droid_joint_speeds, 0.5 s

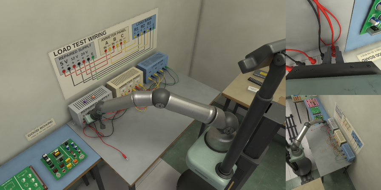R joints -39 61 -12 61 10 26 33, 717 427 859, 50 24 -83, 0 96 28, 10. Torso joints 489. Base. Camera -112 799 1868, 51 -54 -67, -73 -68 -1

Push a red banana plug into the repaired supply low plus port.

[0.03, 0.05, 0.01, -0.11, 0.00, 0.05, -0.01, 1.00, 0.000, 0.000, 0.000, 0.000]
